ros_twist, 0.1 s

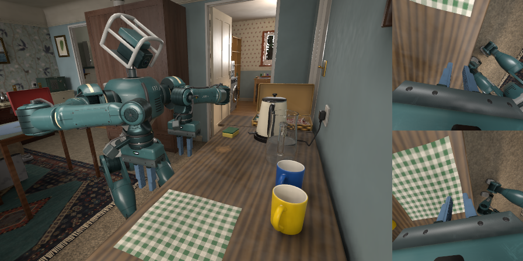R 539 -223 93, 1 0 -100, -91 -42 -1, 25. L 444 -16 92, 0 0 -100, -91 -41 0, 25. Base. Camera 1007 -425 413, -73 60 -32, 65 76 -4

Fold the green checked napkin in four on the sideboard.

right_twist: {linear: {x: 0.000, y: 0.000, z: 0.000}, angular: {x: 0.00, y: 0.00, z: 0.00}}
right_gripper: {position: 0.025}
left_twist: {linear: {x: 0.000, y: 0.000, z: 0.000}, angular: {x: 0.00, y: 0.00, z: 0.00}}
left_gripper: {position: 0.025}
cmd_vel: {linear: {x: 0.074, y: -0.153}, angular: {z: 0.00}}
